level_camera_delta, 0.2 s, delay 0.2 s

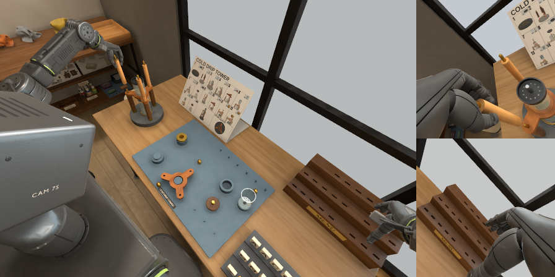R 425 484 130, 0 100 0, 66 0 75, 81, tips 13 -10 103, 18 89 104, 3 90 105, -11 90 102, -24 88 86. L -401 494 821, 0 100 0, -44 -1 -90, 13, tips 13 -25 104, 20 -50 105, 5 -50 105, -8 -36 47, -18 -35 43. Base. Camera 820, 2 78 62, 100 -3 0

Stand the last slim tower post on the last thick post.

R500500500500500500500 L498516500501500500487t500491497i500503499m500506497r500500500l500501501 B500500500
